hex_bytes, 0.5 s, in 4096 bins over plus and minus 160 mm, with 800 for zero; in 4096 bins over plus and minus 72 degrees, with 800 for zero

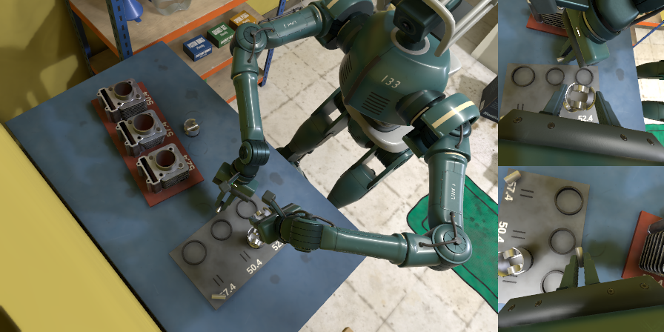R 50 1002 416, -32 90 -30, -88 -17 44, 12. L 152 917 353, -29 82 49, 86 0 52, 51. Base. Camera 1866, 11 87 47, 99 -13 0

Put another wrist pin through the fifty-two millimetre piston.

531AE64F176B93A424FFFD6080ABAA80080A8039F0800800800
